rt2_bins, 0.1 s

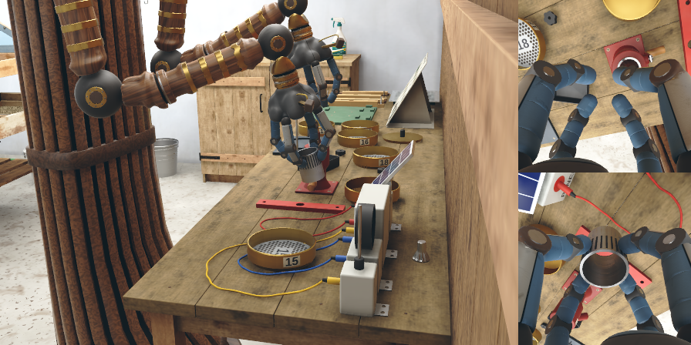R 516 69 174, 19 16 -97, -98 -2 -20, 52, tips 0 -35 178, 35 1 178, -1 36 178, -36 0 178. L 430 352 255, 25 9 -96, 61 -79 8, 35, tips 0 27 179, 28 0 179, 0 -28 179, -28 0 179. Camera 1098 -1181 555, -48 83 -29, 87 49 -4

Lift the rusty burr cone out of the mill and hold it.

0 131 118 114 120 137 124 207 128 128 128 128 128 128 128 128 128 128 128 128 128 118 117 125 134 125 209 128 128 128 128 128 128 128 128 128 128 128 128
